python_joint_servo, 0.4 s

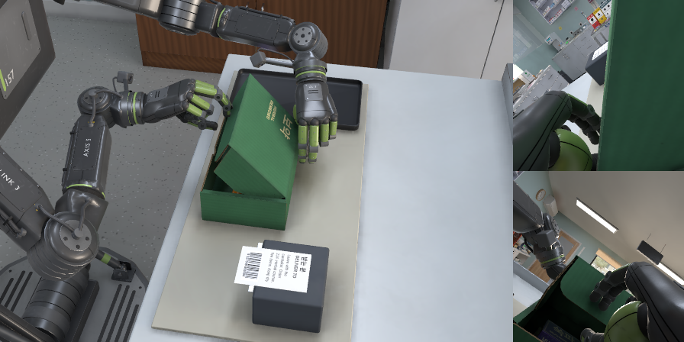R joints 50 20 -87 124 -41 -91 78, 458 26 140, 82 11 -56, 56 9 83, 32, tips 15 23 124, 24 71 126, 6 68 124, -10 40 66, -22 40 60. L joints 65 16 -51 48 101 -65 -66, 627 39 58, 8 -33 -94, -21 92 -34, 13, tips 15 -33 124, 24 -60 125, 6 -61 125, -10 -40 66, -22 -39 59. Torso joints 398. Base. Camera 676 -918 925, -11 71 -69, 99 16 1
right.servo_j([0.868, 0.341, -1.519, 2.168, -0.715, -1.593, 1.360])
right.gripper.move(0.032)
right.move_thumb(0.015, 0.023, 0.124)
right.move_index(0.024, 0.071, 0.126)
right.move_middle(0.006, 0.068, 0.124)
right.move_ring(-0.010, 0.040, 0.066)
right.move_little(-0.022, 0.040, 0.060)
left.servo_j([1.132, 0.285, -0.884, 0.834, 1.760, -1.137, -1.149])
left.gripper.move(0.013)
left.move_thumb(0.015, -0.033, 0.124)
left.move_index(0.024, -0.060, 0.125)
left.move_middle(0.006, -0.061, 0.125)
left.move_ring(-0.010, -0.040, 0.066)
left.move_little(-0.022, -0.039, 0.059)
torso.move(0.398)
base.move(0.000, 0.000, 0.000)

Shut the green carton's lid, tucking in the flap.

right.servo_j([0.869, 0.340, -1.518, 2.165, -0.714, -1.593, 1.362])
right.gripper.move(0.034)
right.move_thumb(0.015, 0.022, 0.124)
right.move_middle(0.006, 0.072, 0.126)
right.move_little(-0.021, 0.040, 0.059)
left.servo_j([1.231, 0.325, -0.982, 0.950, 1.705, -1.174, -0.945])
left.move_thumb(0.015, -0.032, 0.124)
left.move_index(0.023, -0.061, 0.125)
left.move_ring(-0.010, -0.041, 0.066)
left.move_little(-0.021, -0.039, 0.059)
